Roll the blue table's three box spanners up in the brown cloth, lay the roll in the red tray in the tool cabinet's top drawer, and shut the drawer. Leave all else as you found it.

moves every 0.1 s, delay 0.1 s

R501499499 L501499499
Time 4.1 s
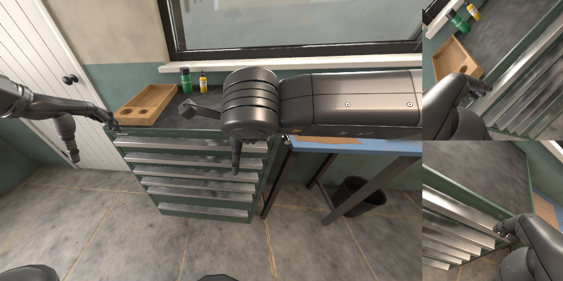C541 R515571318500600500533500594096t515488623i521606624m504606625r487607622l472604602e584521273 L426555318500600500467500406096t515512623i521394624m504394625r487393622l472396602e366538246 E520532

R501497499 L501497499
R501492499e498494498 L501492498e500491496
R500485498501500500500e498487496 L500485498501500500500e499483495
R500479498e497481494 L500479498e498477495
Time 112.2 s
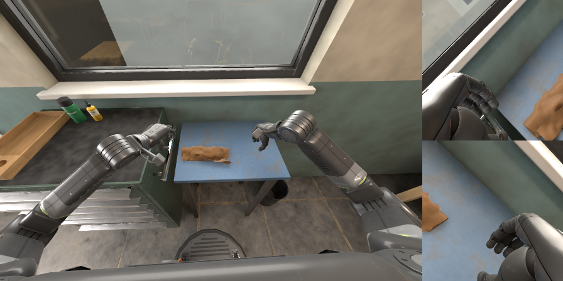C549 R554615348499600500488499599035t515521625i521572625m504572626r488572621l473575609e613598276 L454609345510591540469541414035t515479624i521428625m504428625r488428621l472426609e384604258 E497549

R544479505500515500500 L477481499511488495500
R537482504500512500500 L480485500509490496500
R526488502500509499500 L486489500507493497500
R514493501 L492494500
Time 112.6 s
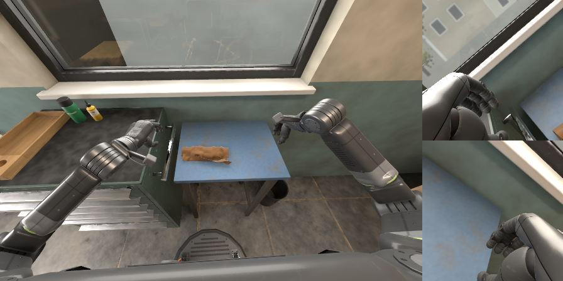C549 R572607350499600500507500600035t515521625i521572625m504572626r488572621l473575609e619592273 L445602346509584554486554417035t515479624i521428625m504428625r488428621l472426609e382606251 E497549

R504497501
R500499501500500500500
R499500500
hold
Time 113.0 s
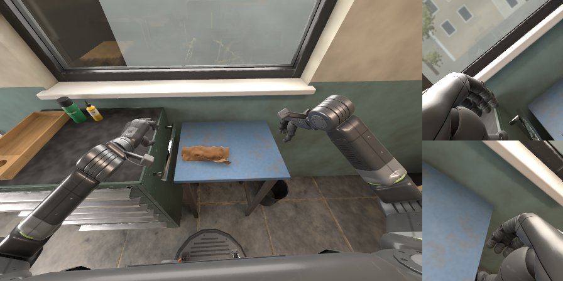C549 R574606350500600500510500599035t515521625i521572625m504572626r488572621l473575609e619592272 L444601346508583556487556418035t515479624i521428625m504428625r488428621l472426609e382606250 E497549

hold
hold
R499500501 L500500501
hold
hold
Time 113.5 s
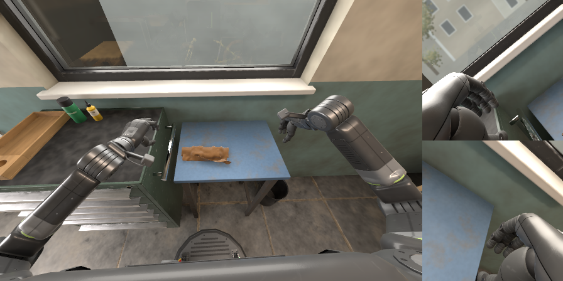C549 R574606350500600500510500599035t515521625i521572625m504572626r488572621l473575609e619592272 L444601346508583555487556418035t515479624i521428625m504428625r488428621l472426609e382606250 E497549

hold
hold
B498504503
B495512507
B492522512
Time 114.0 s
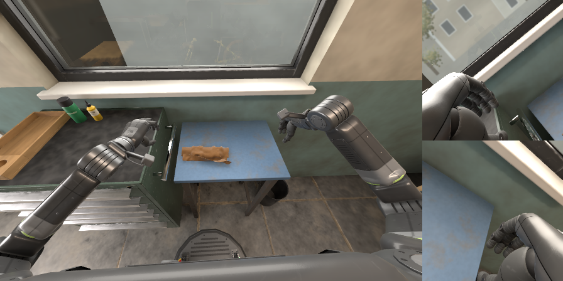C549 R573607350499600500510500599035t515521625i521572625m504572626r488572621l473575609e618592272 L444601346508583555487556418035t515479624i521428625m504428625r488428621l472426609e382606250 E497549

B488530518
B484538523
B482544526
B479550529
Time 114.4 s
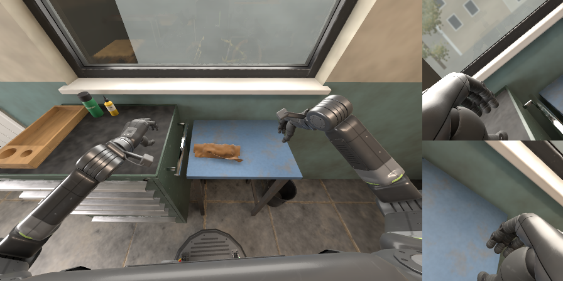C549 R573607350500600500510500599035t515521625i521572625m504572626r488572621l473575609e618592272 L443601346508583555487556418035t515479624i521428625m504428625r488428621l472426609e381606249 E497549

B477555533
B475559535
B473562537
B473563538
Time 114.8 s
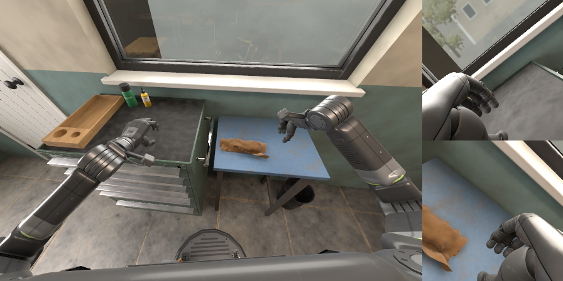C549 R573607350500600500510500599035t515521625i521572625m504572626r488572621l473575609e614592272 L443601346508583555487556418035t515479624i521428625m504428625r488428621l472426609e378606246 E497549

B473564539
B473563538
B474561536
B476557534
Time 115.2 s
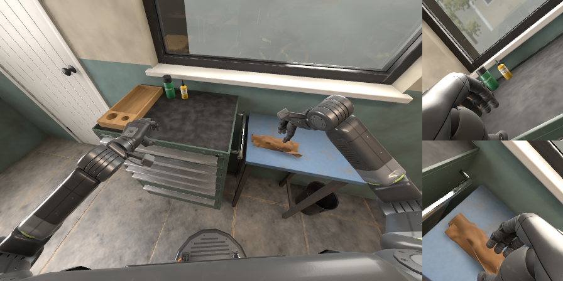C549 R574607350500600500510500599035t515521625i521572625m504572626r488572621l473575609e616592272 L444601346509583555487556418035t515479624i521428625m504428625r488428621l472426609e380606247 E497549

B478552532
B480547528
B483541524
B486533520
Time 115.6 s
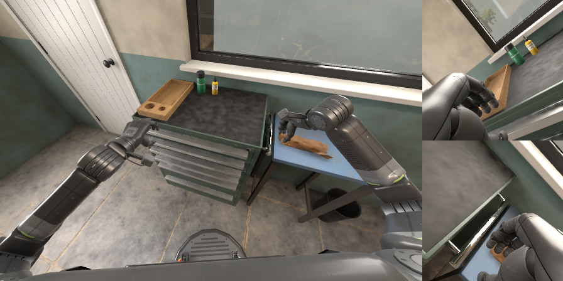C549 R574606350500600500510500599035t515521625i521572625m504572626r488572621l473575609e618592273 L444601346509583555487556418035t515479624i521428625m504428625r488428621l472426609e381606249 E497549

B490525515
B494517510
B497508505
hold
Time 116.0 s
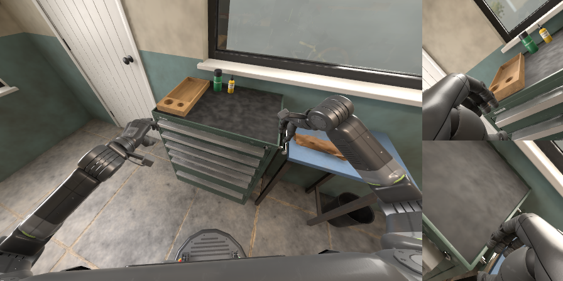C549 R574606351500600500510500599035t515521625i521572625m504572626r488572621l473575609e620592273 L444601346509583556487556418035t515479624i521428625m504428625r488428621l472426609e384606251 E497549

hold
hold
hold
hold
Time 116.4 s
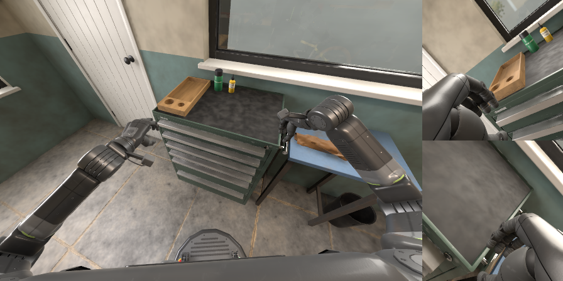C549 R573607350500600500510500599035t515521625i521572625m504572626r488572621l473575609e618592272 L444601346508583555487556418035t515479624i521428625m504428625r488428621l472426609e382606250 E497549

R511500503500502500500t500497500i500503500m500503500r500504500l500503500 L501505501504501499500t500504500i500496500m500496500r500496500l500496500
R525503507500504500500t500491500i500509500m500509500r500509500l500509500 L505511502507502498500t500510500i500490500m500490500r500490500l500491500
R539505510500506500500t500486500i500514500m500514500r500514500l500513500 L509516502510504497500i500490500l500491500
R546507512500507500500t500484500i500516500m500516500r500516500l500512499 L511519503513505496500i500494500r500494500
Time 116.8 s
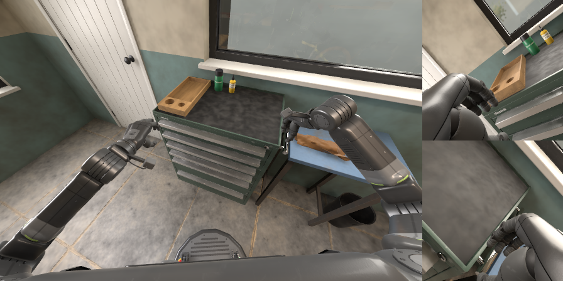C549 R580607352500600500514500599047t515516625i521578626m504578626r488579621l473582609e622590269 L445604347511579561487562422049t515485624i521421625m504421626r487421621l472419609e385610245 E497549

R550506513500507500500t500483500i500517500m500517500r500515500l500511497 L511522504514505496500
R550507513500507499500t500484500i500515500m500516500r500516500l500511496 L510523504514505496500
R549506513500508499500t500489499 L509522504514504496500
R548506513501508500500i500504499l500506497 L510522504514504496500
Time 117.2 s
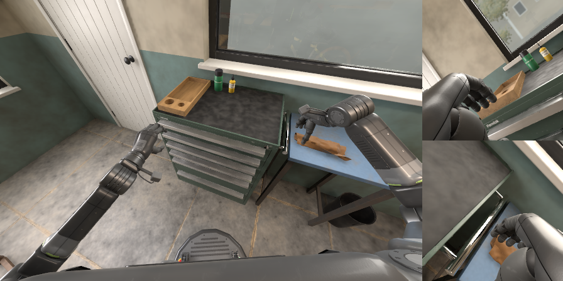C549 R599610357500600500523500597086t515496625i521598626m504598626r488597622l472596607e624587266 L449612349519566572485575435055t515488624i521418625m504418625r487417621l472416609e392617236 E497549

R548506513501507500500 L510522505514505496500
R549507513500507499500 L510522506515505496500
R548509514500508499500i500503499 L510523508515505496500
R545512515500507499500 L511522511514504496500
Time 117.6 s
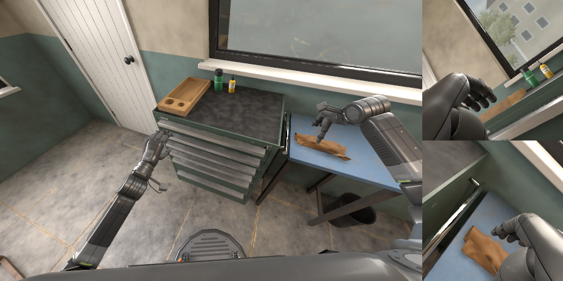C549 R620613363499600500533500594094t515491624i521598626m504602626r488603621l473599605e625586265 L454620352528549583486587453056t515488624i521418625m504418625r487417621l472416609e410628229 E497549

R542519515500505499500 L512522515514504495500
R538525516501504499500 L512521520514503495500
R533533516 L513519528513502495500
R527536515 L514516533512501495500
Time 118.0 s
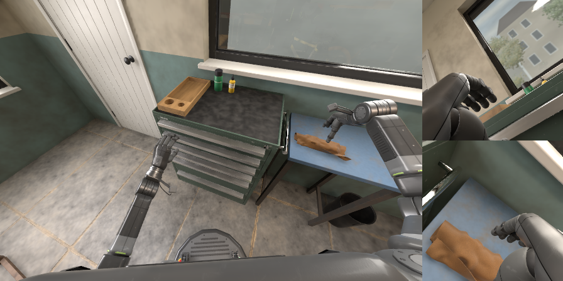C549 R640623370500600500541500591094t515491624i521599626m504602626r488603621l473599605e621588271 L460630359535526590491596475056t515488624i521418625m504418625r487417621l472416609e432634238 E497549

R520532512 L512513530510500496500
R514523509 L508509522507500497500
R506511504 L503504511
R500502501 L500501502501500500500
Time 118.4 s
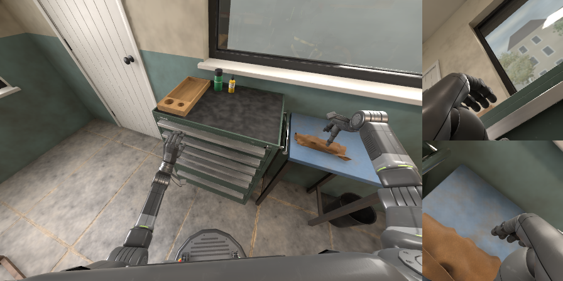C549 R649636374500600500541500591094t515491624i521599626m504602626r488603621l473599605e617590276 L465635370537512592496599489056t515488624i521418625m504418625r487417621l472416609e440633251 E497549

R498498499
hold
hold
hold
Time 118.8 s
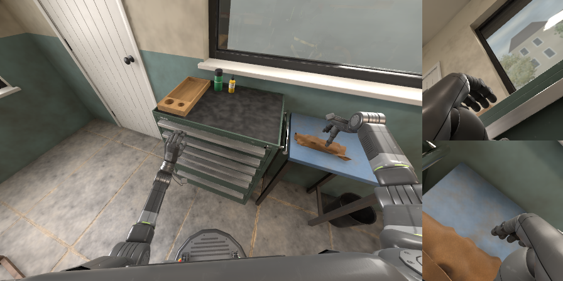C549 R649636374500600500541500591094t515491624i521599626m504602626r488603621l473599605e617590277 L465635371537512592496599489056t515488624i521418625m504418625r487417621l472416609e440633251 E497549

hold
R499497500
hold
hold
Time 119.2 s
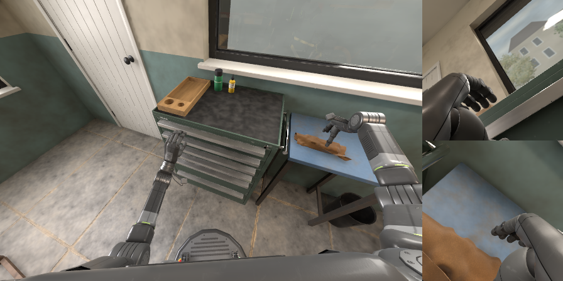C549 R649636374500600500541500591094t515491624i521599626m504602626r488603621l473599605e617590277 L465635370537512592495599489056t515488624i521418625m504418625r487417621l472416609e440633251 E497549

hold
R496508498t500507500i500500499m500496499r500495500l499495502 L504499511t500494500i500505500m500505500r500505500l500505500
R493518497i500500499 L508499522
R493522498t500506500i500501499m500495500r500495500l500495502 L510498526t500495500i500505500m500505500r500505500l500504500
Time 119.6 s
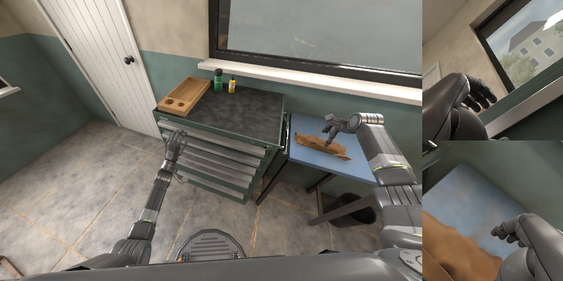C549 R648638374500600500541500591088t515496624i521597627m504600625r488600621l473594607e617590277 L466635374537512592496599489050t515486624i521421625m504421626r487420621l472419609e441633253 E497549

R496520499499500500500t500506500i500503498m500494500r500494500l500494501 L509499523t500496500i500505500m500505500r500505500l500505500
R497515499t500507500i500504498m500494500 L507499518t500497500i500505500m500505500r500505500l500505500
R498510499t500506500i500505498m500495500r500494500l499498500 L504499511t500497500i500505500m500505500r500505500l500505500
R499504498t500506500i500509497m500495500r500494500l499502499 L501499505t500497500i500504500m500505500r500505500l500505500e498497507
